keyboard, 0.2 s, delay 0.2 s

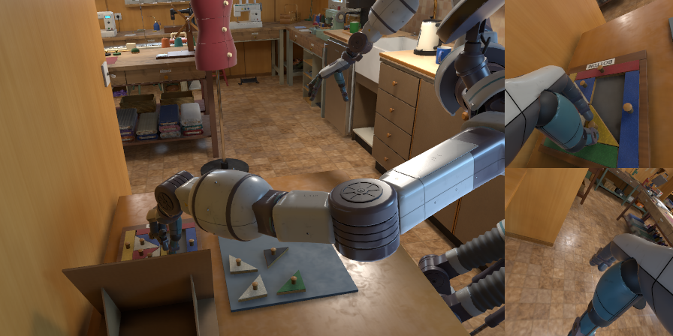R 307 514 1721, 0 100 0, -97 0 25, 119, tips 21 -14 152, 30 130 154, 6 130 155. L -262 691 933, -2 100 -3, 70 -1 -72, 6, tips 21 -37 153, 24 -74 155, 8 -55 89. Base. Camera 738, -2 44 90, 100 4 0

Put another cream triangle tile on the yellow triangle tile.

L> d33 r15 s19 q7 z6
